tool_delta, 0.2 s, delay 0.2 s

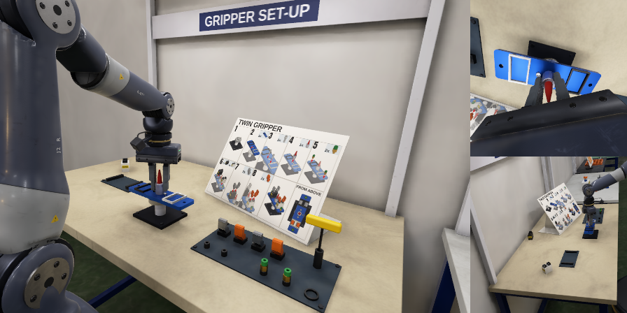R -198 277 681, 0 100 0, -100 0 4, 23. Base. Camera 373, 1 26 97, 100 -5 0

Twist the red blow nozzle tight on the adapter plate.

R500500500500501504477
